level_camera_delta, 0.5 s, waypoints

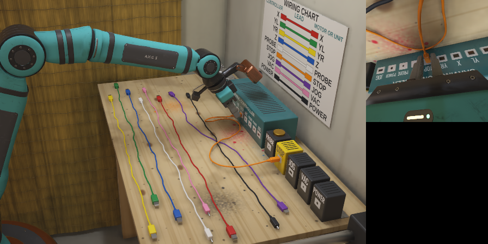R 182 696 1349, 50 85 14, -27 0 96, 19. Camera 1587, 0 48 88, 100 0 0

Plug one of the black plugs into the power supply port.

R482456427501531499500
